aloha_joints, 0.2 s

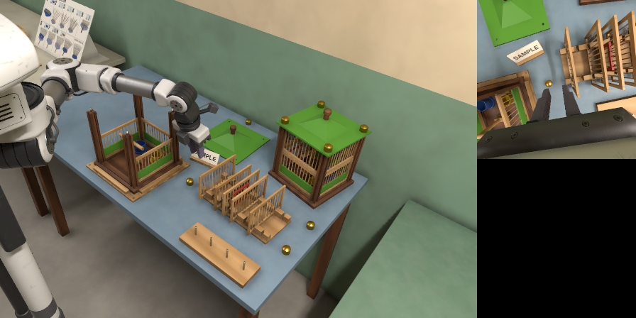R joints -51 85 90 125 108 88 -71, 684 -77 163, 26 0 -97, -3 -100 -1, 24. Torso joints 675. Base. Camera 13 -725 889, 63 46 -63, 63 -77 7
[-0.898, 1.486, 1.574, 2.182, 1.890, 1.541, -1.246, 0.22, 0.675, 0.000, 0.000, 0.000]

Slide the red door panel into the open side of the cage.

[-0.729, 1.487, 1.571, 2.082, 1.900, 1.548, -1.309, 0.22, 0.675, 0.000, 0.000, 0.000]
